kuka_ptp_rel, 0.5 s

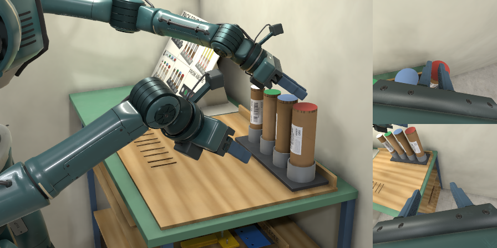R joints 1 49 11 116 -108 68 -20, 477 -328 243, 64 43 -64, 57 -82 1, 67. L joints 77 2 -86 52 36 -44 -126, 722 -42 231, 78 -22 -59, -26 -96 1, 16. Torso joints 480. Base. Camera 265 -1173 656, 15 91 -38, 98 -17 -3

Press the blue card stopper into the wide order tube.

R: PTP_REL {A1 -0.02, A2 -0.04, A3 0.00, A4 -0.17, A5 0.06, A6 -0.05, A7 -0.17}
L: PTP_REL {A1 -1.34, A2 9.02, A3 0.09, A4 8.86, A5 1.09, A6 -1.43, A7 -0.57}
